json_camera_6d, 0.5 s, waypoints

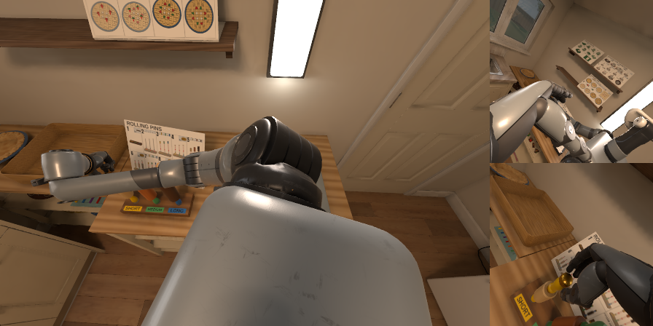R -517 42 663, 1 58 81, -37 -75 55, 32, tips 17 22 123, 26 72 125, 6 71 125, -13 40 64. L -206 254 -185, 55 -50 66, 82 47 -33, 96, tips 17 13 122, 29 -106 123, 6 -107 125, -18 -107 121. Base. Head -71 54. Camera 835, 0 -59 -81
{"right": {"position": [-0.517, 0.042, 0.663], "rotation": [-0.931, 0.300, -0.208, -0.365, -0.755, 0.545], "gripper": 0.032, "thumb": [0.017, 0.022, 0.123], "index": [0.026, 0.072, 0.125], "middle": [0.006, 0.071, 0.125], "ring": [-0.013, 0.040, 0.064]}, "left": {"position": [-0.206, 0.254, -0.185], "rotation": [0.143, -0.728, -0.670, 0.821, 0.465, -0.330], "gripper": 0.096, "thumb": [0.017, 0.013, 0.122], "index": [0.029, -0.106, 0.123], "middle": [0.006, -0.107, 0.125], "ring": [-0.018, -0.107, 0.121]}, "base": [0.000, 0.000, 0.000], "head": [-1.247, 0.942]}

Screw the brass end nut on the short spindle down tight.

{"right": {"position": [-0.518, 0.042, 0.663], "rotation": [-0.176, 0.798, -0.576, -0.984, -0.141, 0.106], "gripper": 0.033, "thumb": [0.017, 0.022, 0.123], "index": [0.025, 0.072, 0.125], "middle": [0.006, 0.071, 0.125], "ring": [-0.013, 0.040, 0.066]}, "left": {"position": [-0.207, 0.255, -0.185], "rotation": [0.142, -0.728, -0.671, 0.822, 0.465, -0.330], "gripper": 0.096, "thumb": [0.017, 0.013, 0.122], "index": [0.029, -0.106, 0.123], "middle": [0.006, -0.107, 0.125], "ring": [-0.018, -0.107, 0.121]}, "base": [0.000, 0.000, 0.000], "head": [-1.245, 0.940]}
